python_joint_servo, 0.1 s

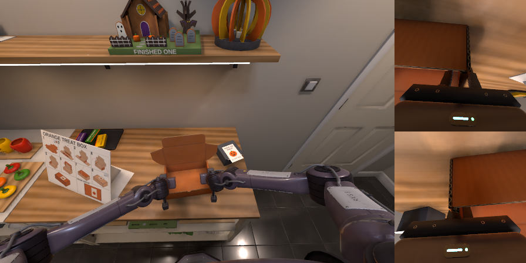R joints 48 35 -96 86 -15 -48 106, 519 -120 27, 57 1 -82, -1 100 0, 10. L joints 31 34 -75 88 -7 -54 83, 513 109 33, 57 1 -82, -1 100 0, 32. Torso joints 933. Base. Head -7 46. Camera 130 -10 786, 69 -8 -72, -12 -99 0
right.servo_j([0.835, 0.615, -1.668, 1.499, -0.260, -0.843, 1.841])
right.gripper.move(0.010)
left.servo_j([0.534, 0.593, -1.304, 1.528, -0.124, -0.938, 1.457])
left.gripper.move(0.032)
torso.move(0.933)
base.move(0.000, 0.000, 0.000)
head.move(-0.122, 0.800)

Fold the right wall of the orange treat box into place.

right.servo_j([0.795, 0.573, -1.725, 1.411, -0.149, -0.804, 1.798])
right.gripper.move(0.007)
left.servo_j([0.536, 0.587, -1.293, 1.517, -0.140, -0.933, 1.459])
torso.move(0.931)
